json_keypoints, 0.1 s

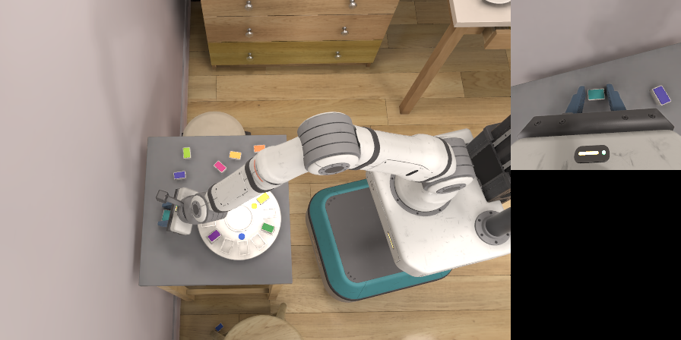R 736 -95 821, 57 -25 -78, -39 -92 0, 40. Base. Camera 570 260 2072, -7 -32 -95, -97 24 0
{"arm": {"points": [667.3, -65.4, 915.2, 747.5, -67.4, 821.0, 723.9, -122.5, 821.2]}, "base": [0.0, 0.0, 0.000]}

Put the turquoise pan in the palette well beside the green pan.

{"arm": {"points": [667.4, -65.3, 915.1, 745.0, -73.3, 820.9, 726.5, -116.4, 821.1]}}
